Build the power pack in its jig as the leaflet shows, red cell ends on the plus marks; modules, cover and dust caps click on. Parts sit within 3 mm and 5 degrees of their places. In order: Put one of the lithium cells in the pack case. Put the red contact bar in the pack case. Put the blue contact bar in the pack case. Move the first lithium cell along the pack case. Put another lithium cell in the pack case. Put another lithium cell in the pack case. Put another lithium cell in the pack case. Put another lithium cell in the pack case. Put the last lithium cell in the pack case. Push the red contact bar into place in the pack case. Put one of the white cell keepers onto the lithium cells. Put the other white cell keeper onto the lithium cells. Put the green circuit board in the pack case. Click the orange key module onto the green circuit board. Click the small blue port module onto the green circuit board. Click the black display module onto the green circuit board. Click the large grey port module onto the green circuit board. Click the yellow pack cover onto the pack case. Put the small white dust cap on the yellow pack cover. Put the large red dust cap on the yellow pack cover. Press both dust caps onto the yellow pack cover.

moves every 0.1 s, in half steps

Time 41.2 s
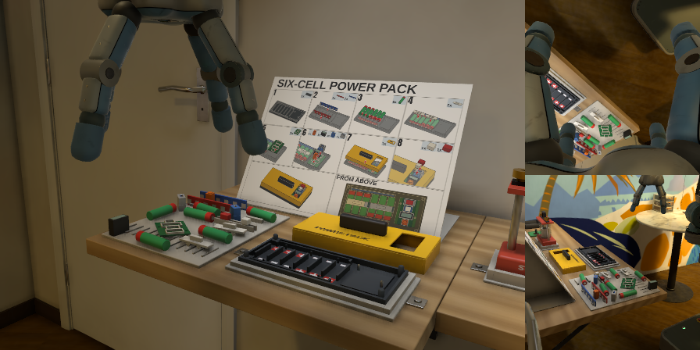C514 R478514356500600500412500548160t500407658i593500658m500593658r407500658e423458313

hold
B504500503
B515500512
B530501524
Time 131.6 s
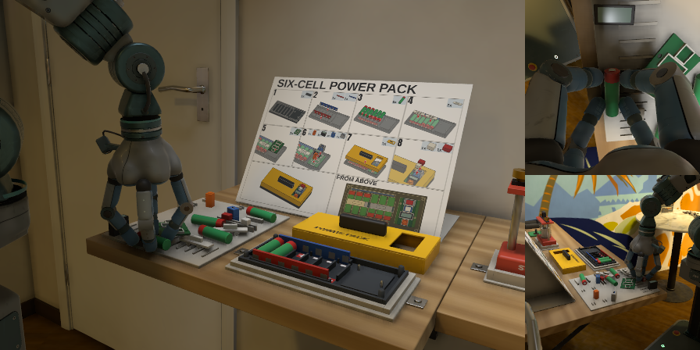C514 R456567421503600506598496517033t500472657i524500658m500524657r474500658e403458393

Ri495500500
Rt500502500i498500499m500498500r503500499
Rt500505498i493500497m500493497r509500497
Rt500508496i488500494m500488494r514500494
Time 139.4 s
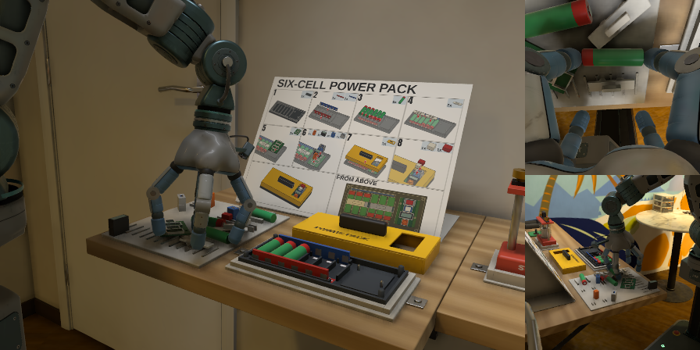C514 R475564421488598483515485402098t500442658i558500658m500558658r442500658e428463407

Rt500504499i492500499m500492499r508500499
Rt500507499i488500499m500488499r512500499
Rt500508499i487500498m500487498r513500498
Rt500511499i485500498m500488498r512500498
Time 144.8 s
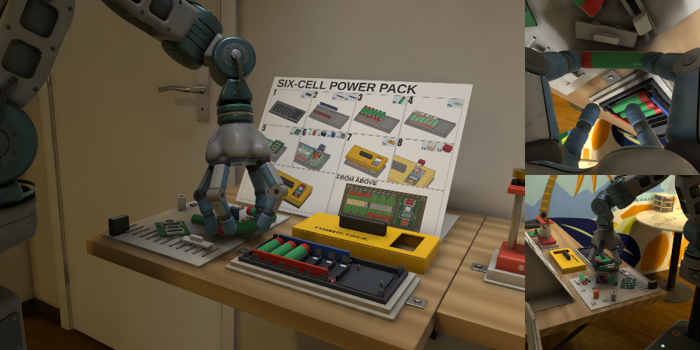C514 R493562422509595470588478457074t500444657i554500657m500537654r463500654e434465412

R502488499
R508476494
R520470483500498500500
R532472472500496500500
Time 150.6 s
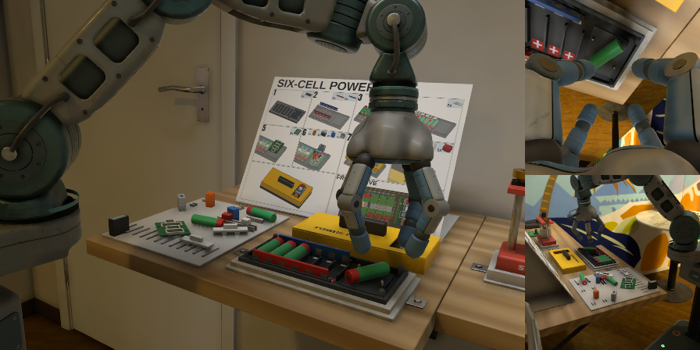C514 R540552387497598481560486421065t500459658i544500658m500543657r459500657e474476394

R497500511512564495500t500513500i487500500m500488500r512500500
R495500511512564493500t500506500i488500500m500489500r510500500
R495500511511562493500t500504500i494500500m500495500r505500500e477536506
R495502511509558492500m500499500r501500500e475542505
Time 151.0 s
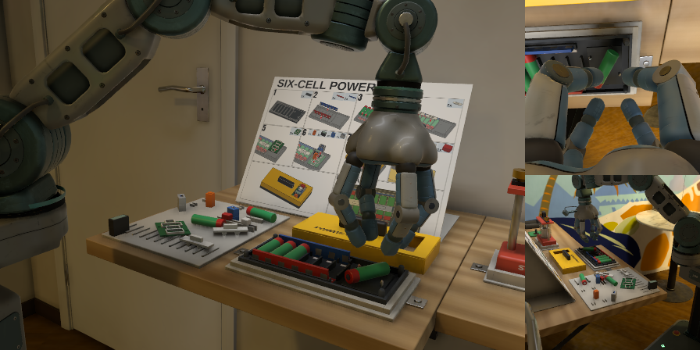C514 R539552390494600493512494401037t500472658i528500658m500528658r473500657e472481395

R497506511509552492500t500504499i497500499m500498499r502500499
R496512505507546492500t500502499i498500499
R497518503504538493500t500499500i500500499m500499500r501500500e478530491
R496524505504526495500t500497500i501500500r499500500e486510490
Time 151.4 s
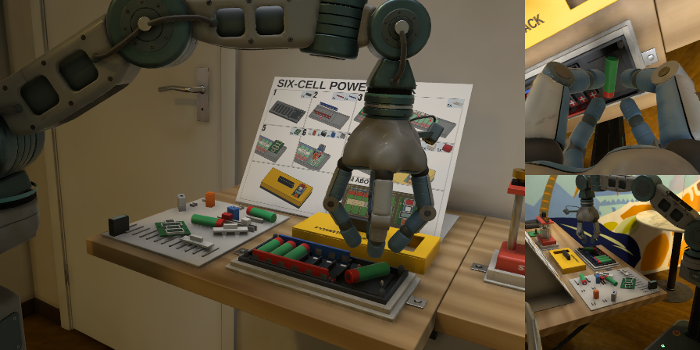C514 R538555392499600499478499403033t500475657i526500657m500527657r474500657e467490394

R499526504503516497500m500501501r498500501e494500492
R499516502
hold
R500500500500500500500i501500500
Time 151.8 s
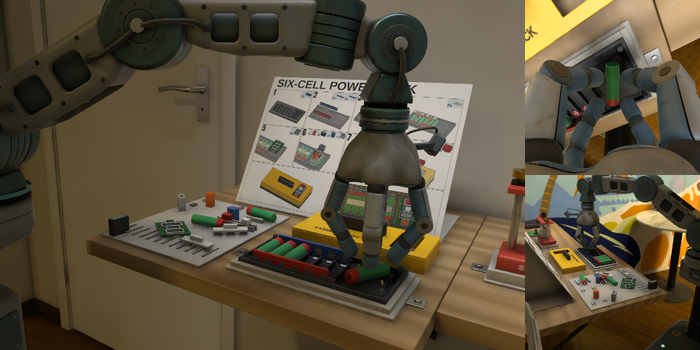C514 R538558392500600500470500404037t500472657i527500657m500528658r472500657e466490393

hold
hold
R500516500
R501532498
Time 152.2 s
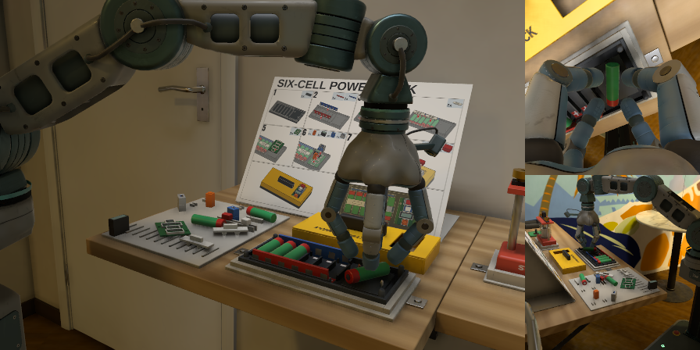C514 R538559392500600500470500404037t500472657i528500657m500528658r472500658e466490393

R500534500
R500526500
R500516500
R500506500
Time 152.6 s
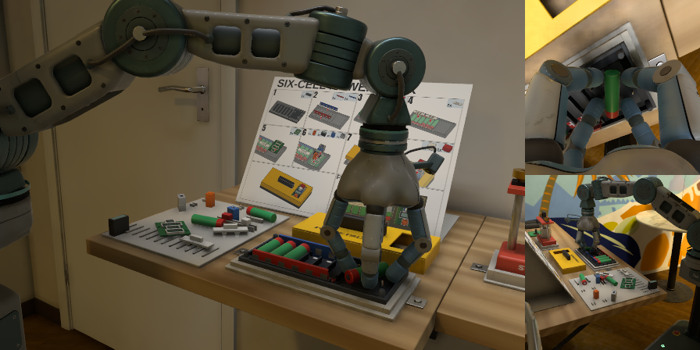C514 R538565392500600500470500404036t500472657i528500657m500528658r472500658e467492393

hold
Rt500504500i496500500m500495500r505500500
hold
Rt500504500i496500500m500495500r505500500
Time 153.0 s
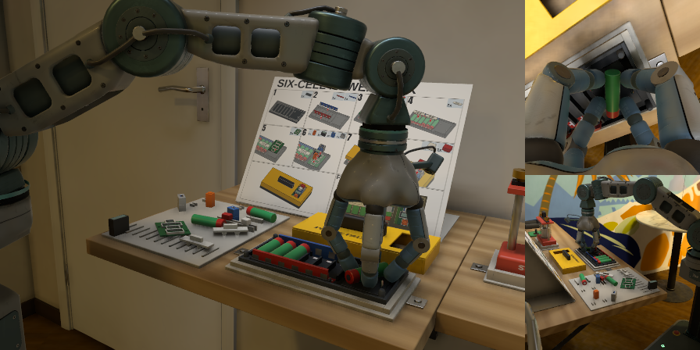C514 R538565392500600500471500404030t500475657i525500657m500525658r475500658e467492393

Ri496500500m500499500r501500500
Rt500502499i496500498m500495498r505500498
Rt500505497i491500496m500489495r510500495
Rt500508496i487500494m500485493r515500493
Rm500487494r513500494
hold
Ri489500495
hold
R500498500
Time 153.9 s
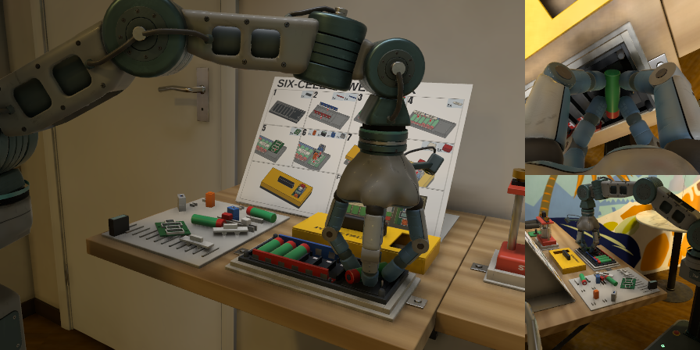C514 R538565392500600500471500404026t500477656i523500656m500523657r477500657e467492393

R497486503502496501500
R489470507504490501500
R472464517509478505500
R456468526515464511500
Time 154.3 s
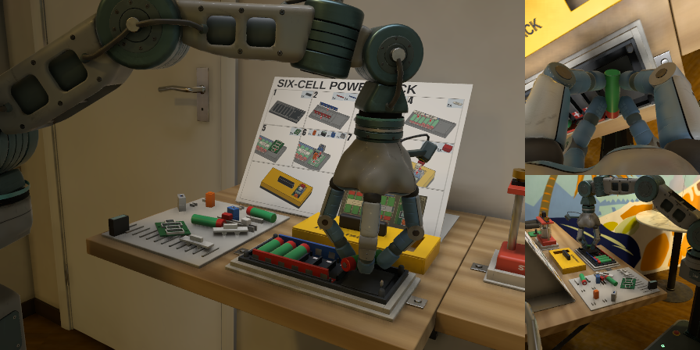C514 R535560394498600503479502402026t500477656i523500656m500523657r477500657e465489392

R446482532518456516500
R443494535518456518500
R446506532516460517500
R456512526514466515500
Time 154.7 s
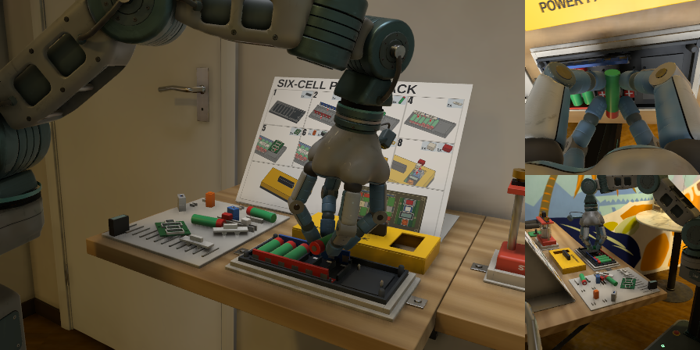C514 R524558401485598511508512401026t500477656i523500656m500523657r477500657e465482389

R469518518511476512500
R482522511506486508500
R490516505
hold
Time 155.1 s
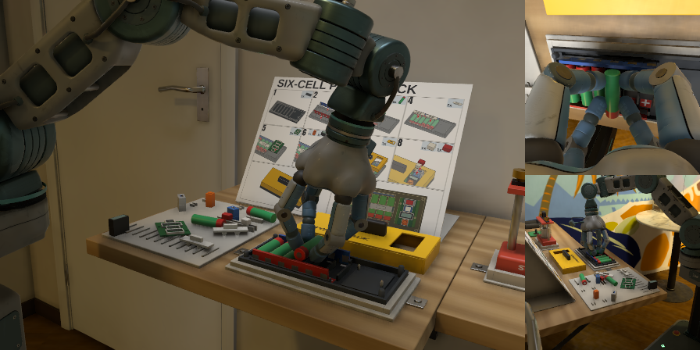C514 R519562404478597513519518403026t500477656i523500656m500523657r477500657e467483389

hold
hold
R502508501503498505500
R500514500504498507500t500505498i492500496m500491496r509500496
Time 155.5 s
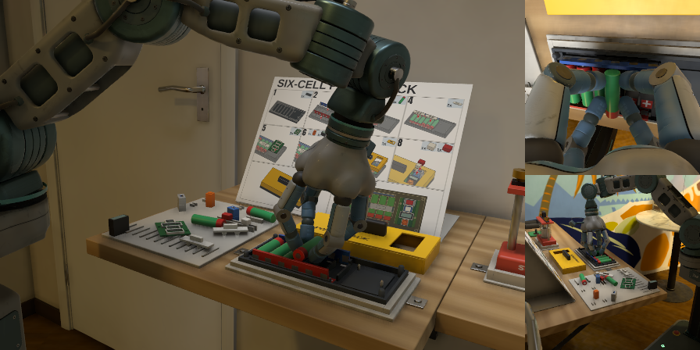C514 R519562404477596514520519404026t500477656i523500656m500523657r477500657e468483388

Rt500502500i497500499m500497499r503500499
Rt500499500i501500500m500502500r499500500
R499502502t500497500i503500500m500504501r497500500
hold
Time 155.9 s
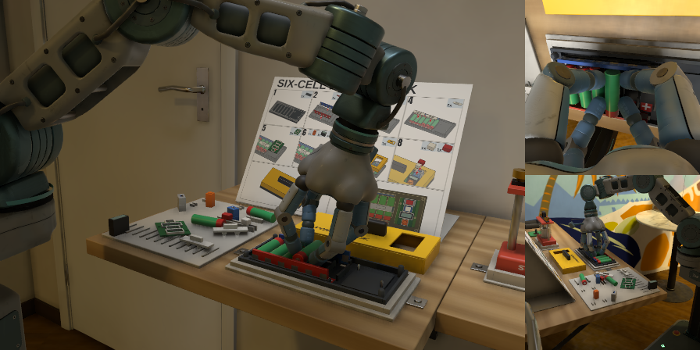C514 R519563404475596515519520404028t500475657i524500657m500523656r475500657e470483387

hold
hold
R501498498i502500501m500504501
R501494498
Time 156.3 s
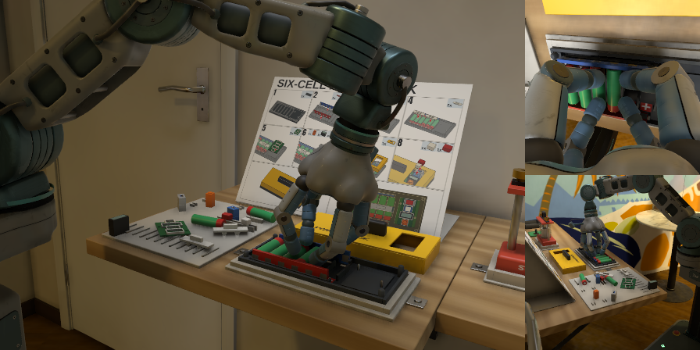C514 R519563404475596515519520404030t500474657i525500656m500523656r474500657e470483387

Rm500503501
R500498500t500499500i501500500r499500500
Ri502500500m500501500r498500500
Rt500498500m500501500
R499496502t500499501
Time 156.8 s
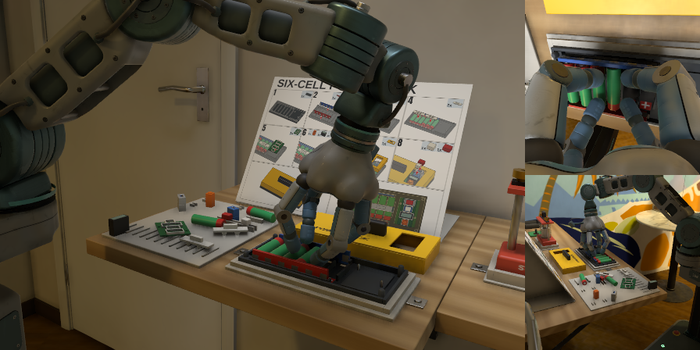C514 R519563404475596515519520404035t500473657i527500657m500527657r472500657e470482387

R489482509498500499500t500499501
R473468519494498498500t500493501i508500501m500508501r493500501
R444468539489494495500t500481500i519500500m500519500r481500500e424494544
R420478557483490493500t500471500i530500500m500530500r470500500e393510564
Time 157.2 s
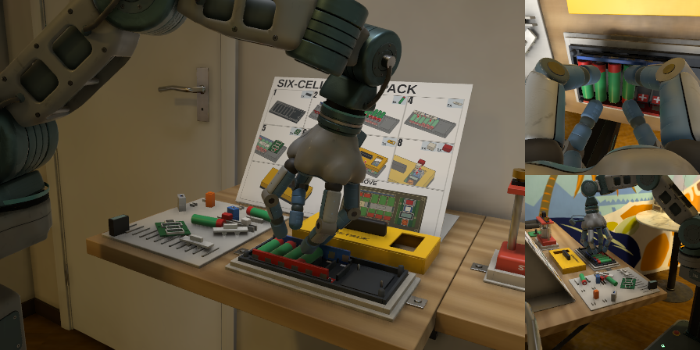C514 R514558408476597511521516404052t500464658i535500658m500535658r465500658e463480391

R402488567480490492500t500474500i527500500m500527500r473500500
R403494565480490490500i517500500e366522564
R406498563480490490500e378508565
R410498563480492490500e397486565
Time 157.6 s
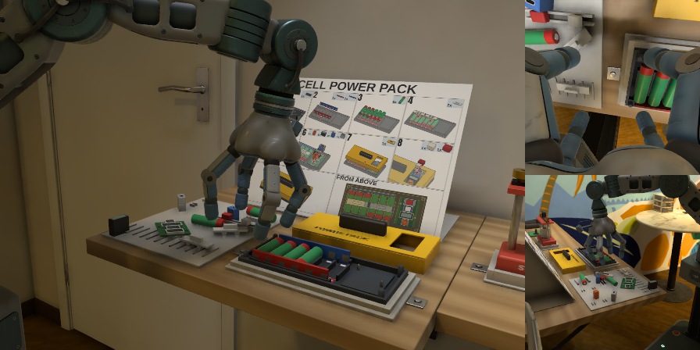C514 R494556421483598497529502404104t500438658i561500658m500561658r439500658e437482404

R415498560481492492500
R417504554481492492500
R429500549484492491500
R443500537487494494500
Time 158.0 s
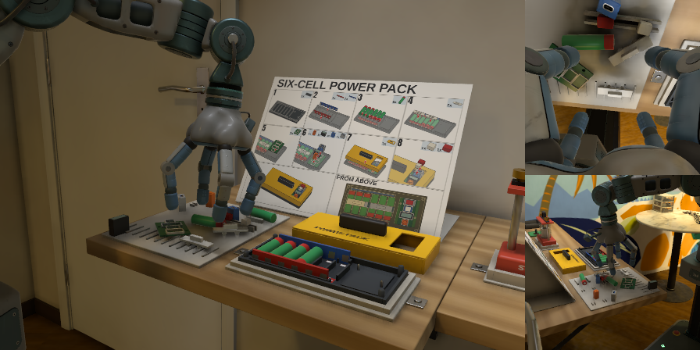C514 R477556432489598485533490406105t500438658i562500658m500562658r438500658e421477413

R463500524490496497500
R482502511494498498500
hold
hold
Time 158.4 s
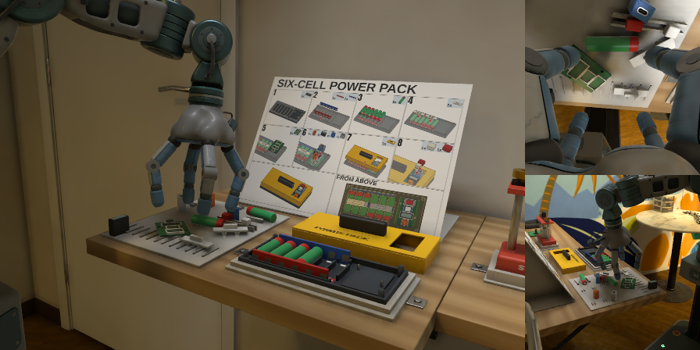C514 R472556435491598481535485407105t500438658i562500658m500562658r438500658e417476416

hold
R502520501
R499540502502502501500
R499544502
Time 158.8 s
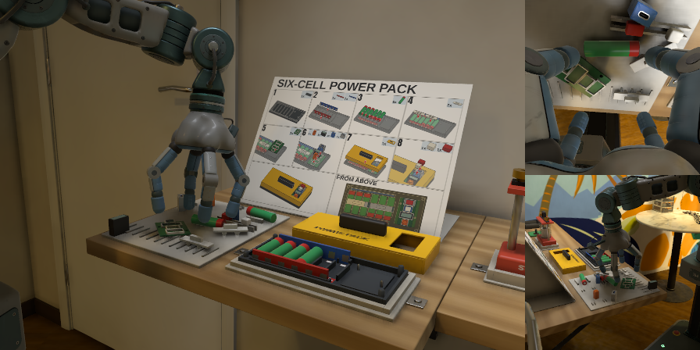C514 R473559435491598481535485407105t500438658i562500658m500562658r438500658e418478416

R500534500t500503500i497500500m500497500r503500500
R502520501i494500500m500494500r506500500
R501508502500500500500t500504500i496500500m500496500r504500500
R501502502t500501500i499500500m500499500r501500500
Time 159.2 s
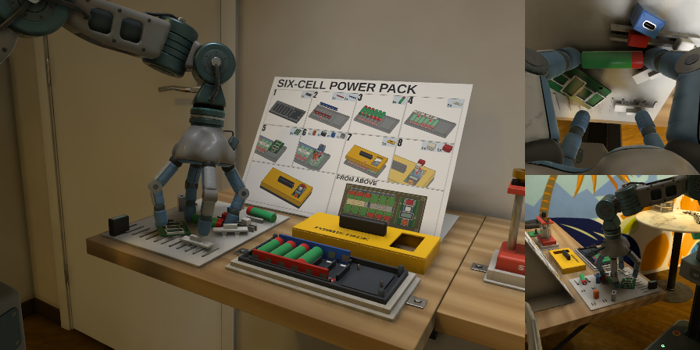C514 R473565436491598482534486407098t500440658i559500658m500558658r442500658e419480416

R503502505t500506499i491500499m500492499r508500499
Rt500512499i483500498m500483498r517500498
Rt500515498i478500497m500479497r521500497
Rt500510499i484500498m500489498r511500498
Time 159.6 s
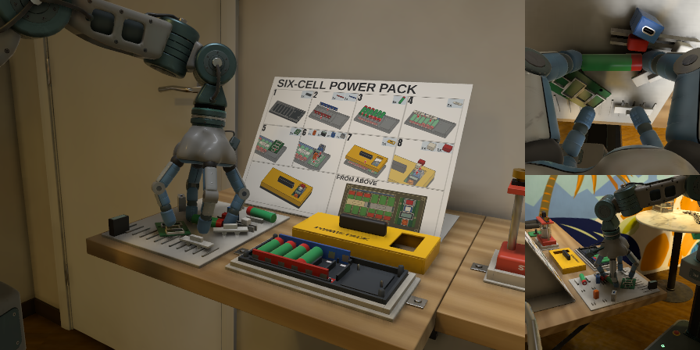C514 R473565436491598482534486407084t500444657i555500657m500547657r453500657e419480416

Rt500512498i481500497m500493498r507500498
hold
hold
Ri480500497
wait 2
R498490501500502500500
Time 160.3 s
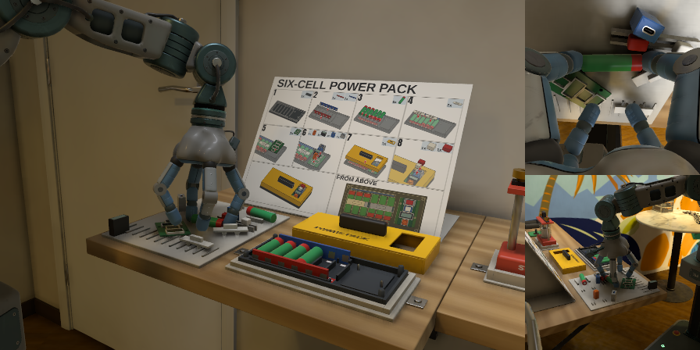C514 R473565436491598481534485407073t500445657i555500657m500537654r463500654e419480416

R494478505500506500500
R485474514500514500500
R474478523498524499500
R467488532498528499500
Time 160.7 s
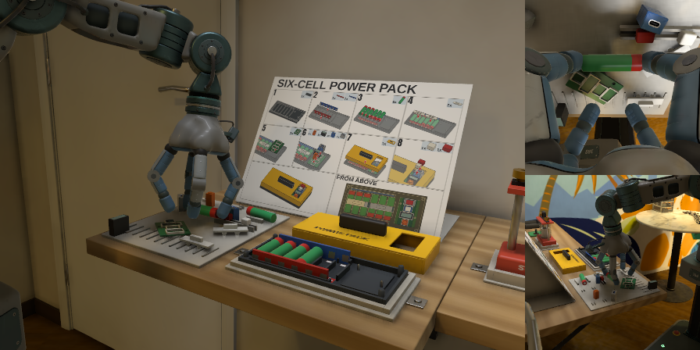C514 R469560440489598482522485404073t500444657i555500657m500537654r463500654e417479417

R465502531498528499500
R474516523500524500500
R483522516500516500500
R491522508500508500500
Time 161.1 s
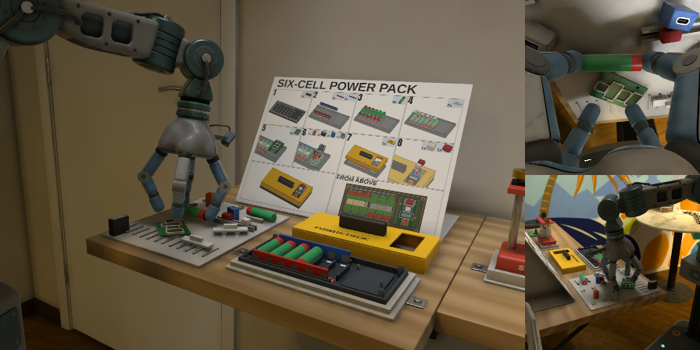C514 R464563445487598483507484402073t500444657i555500657m500537654r463500654e414483417

R497518503t500509499i485500498
Rt500503500i495500500
R500502500t500499500i501500500m500501500r499500500
Rt500497500i502500500m500503500r497500500
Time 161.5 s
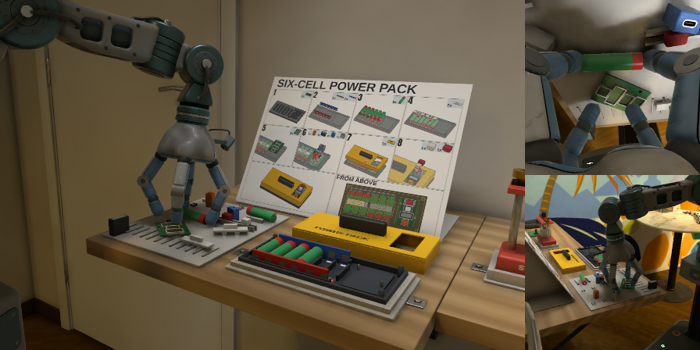C514 R463565445487598484506484401074t500444657i557500658m500537654r463500654e414484417

hold
R502502501500500500500
Rt500495500i503500500m500507501r493500501
Rt500494500i504500499m500515502r485500502
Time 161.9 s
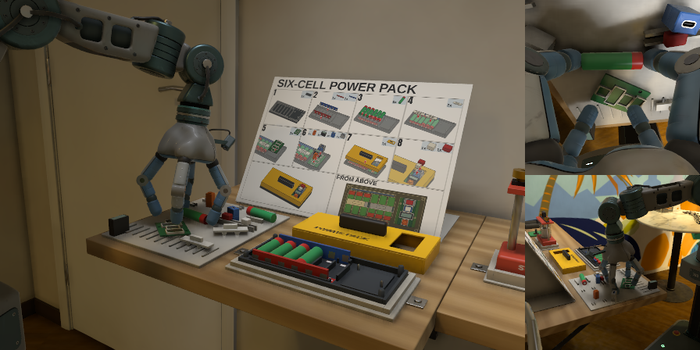C514 R464565445487598484506485401080t500442657i558500658m500541654r459500654e414484416

R500502500t500494501i504500500m500515503r485500503
Rt500494501m500511502r488500502
Rt500491501m500509501r491500501
R498504501t500491500i499500500
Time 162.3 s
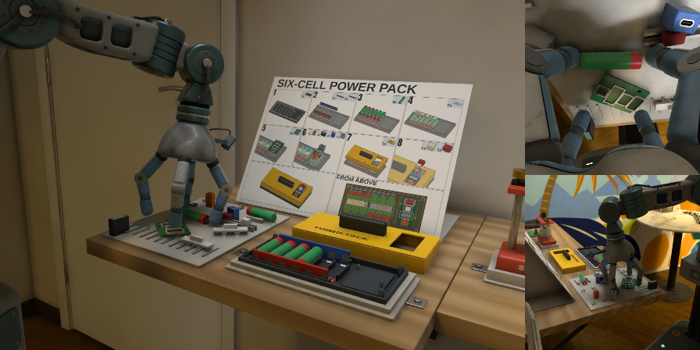C514 R464565445487598484506485401101t500438658i562500657m500558657r442500657e414484416

Rt500489500i501500500m500506500r494500500e496506501
R496504501t500489499m500504500
R496504499t500489499i503500500m500505500r495500500
Rt500491499i502500500m500503500r497500500
